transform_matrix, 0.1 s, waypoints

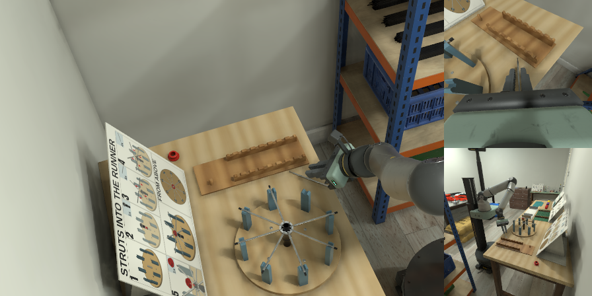R 446 -247 45, 54 -53 -66, -71 -71 0, 11. Base. Camera 782 581 1313, -8 -61 -79, -96 27 -11
matrix: 0.460 -0.708 0.536 0.446 -0.467 -0.706 -0.532 -0.247 0.755 -0.005 -0.656 0.045; gripper: 0.011
base: 0.000 0.000 0.000

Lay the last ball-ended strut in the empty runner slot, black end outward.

matrix: 0.460 -0.708 0.535 0.455 -0.467 -0.706 -0.532 -0.256 0.755 -0.005 -0.656 0.027
